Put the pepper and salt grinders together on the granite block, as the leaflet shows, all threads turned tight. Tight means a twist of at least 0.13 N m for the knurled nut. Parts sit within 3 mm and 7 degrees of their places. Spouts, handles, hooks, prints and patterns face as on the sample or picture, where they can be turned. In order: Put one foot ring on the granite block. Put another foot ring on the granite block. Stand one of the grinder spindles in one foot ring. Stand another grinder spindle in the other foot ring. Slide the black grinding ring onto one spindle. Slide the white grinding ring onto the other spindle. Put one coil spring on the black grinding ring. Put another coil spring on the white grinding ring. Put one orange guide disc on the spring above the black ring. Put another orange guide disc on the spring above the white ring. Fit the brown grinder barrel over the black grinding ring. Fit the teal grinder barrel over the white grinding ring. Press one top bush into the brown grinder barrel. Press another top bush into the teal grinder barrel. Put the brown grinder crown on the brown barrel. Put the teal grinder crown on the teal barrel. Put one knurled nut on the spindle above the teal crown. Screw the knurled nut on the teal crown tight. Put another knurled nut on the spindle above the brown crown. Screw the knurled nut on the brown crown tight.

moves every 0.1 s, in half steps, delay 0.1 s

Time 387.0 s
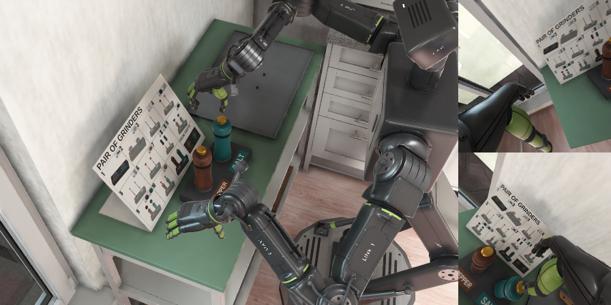C552 R482756496499600501403498523060t515509624i524584625m507585625r490540566l479539559e549708553 L478767400501600500597499476096t515512623i521394624m504394625r487393622l472396602e551756351

R520494595e547506568
R517492587e546506560
R515494578e542504548
R512496558
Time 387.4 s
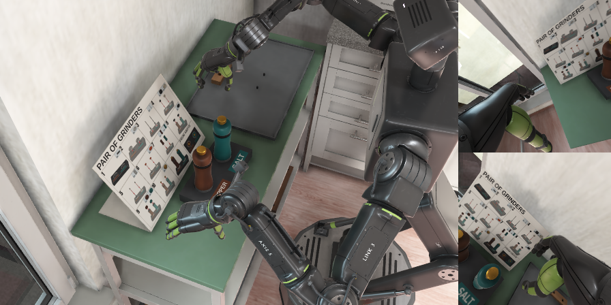C552 R486755516499600502403498523060t515509624i524584625m507585625r490540566l479539559e559709568 L478767400501600500597499476096t515512623i521394624m504394625r487393622l472396602e551756350

R507496536
R505496518
R504498508
hold
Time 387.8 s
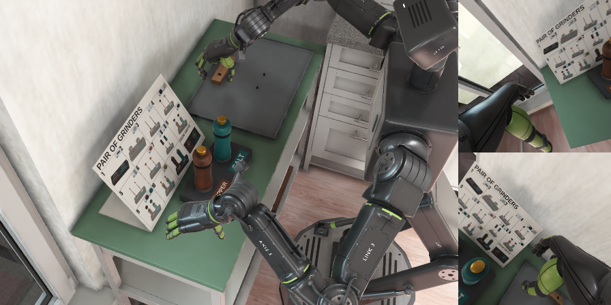C552 R487755523499600502403498523060t515509624i524584625m507585625r490540566l479539559e564710574 L478767400501600500597499476096t515512623i521394624m504394625r487393622l472396602e551756350

R502498502
hold
hold
hold
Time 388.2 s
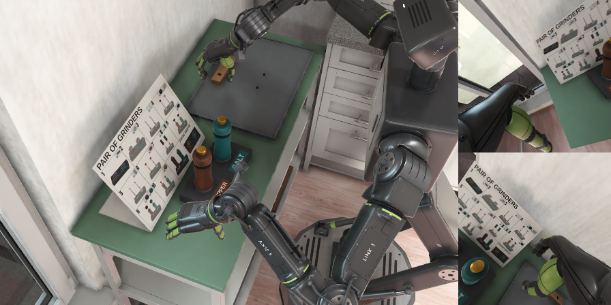C552 R487755523499600502403498523060t515509624i524584625m507585625r490540566l479539559e565710574 L478767400501600500597499476096t515512623i521394624m504394625r487393622l472396602e551756350

hold
hold
hold
hold
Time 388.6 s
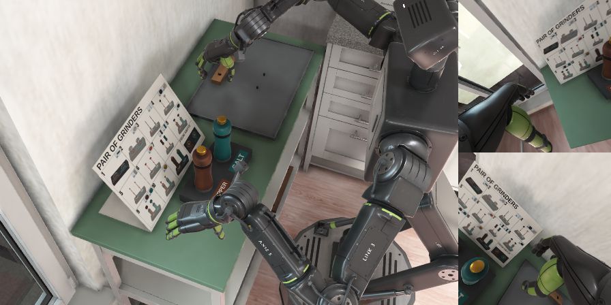C552 R487755523499600502403498523060t515509624i524584625m507585625r490540566l479539559e564710574 L478767400501600500597499476096t515512623i521394624m504394625r487393622l472396602e551756350

done
